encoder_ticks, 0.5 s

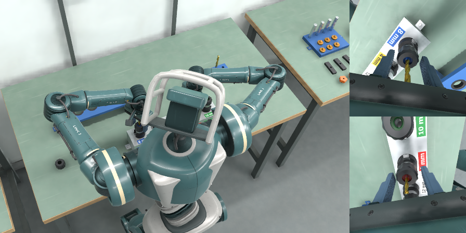R joints 82 66 -91 130 -98 86 149, 344 -243 937, 1 0 -100, -100 -10 -1, 52. L joints 97 16 -105 112 -88 75 -147, 345 2 939, 0 0 -100, 89 46 -1, 52. Torso joints 414. Base. Camera -484 335 2307, 49 -29 -82, -44 -89 6
2982,2795,1016,3522,933,3024,3738,52,3154,2225,854,3321,1046,2903,373,52,414,0,0,2048

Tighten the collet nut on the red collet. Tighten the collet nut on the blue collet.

3010,2796,986,3520,943,3010,3010,52,3160,2226,848,3323,1049,2895,1103,52,414,0,0,2048
